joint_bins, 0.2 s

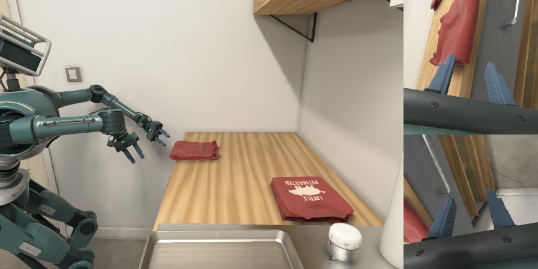R joints 92 9 -105 102 -117 90 34, 456 -10 835, 44 -20 -88, -78 41 -48, 44. L joints 94 37 -129 73 32 33 -17, 625 122 861, 43 -84 -34, -38 17 -91, 44. Torso joints 314. Base. Camera 342 -1176 1329, 34 89 -32, 93 -36 -1

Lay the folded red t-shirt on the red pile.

131 115 118 113 116 137 130 108 128 127 128 127 128 128 128 109 128 128 128 128
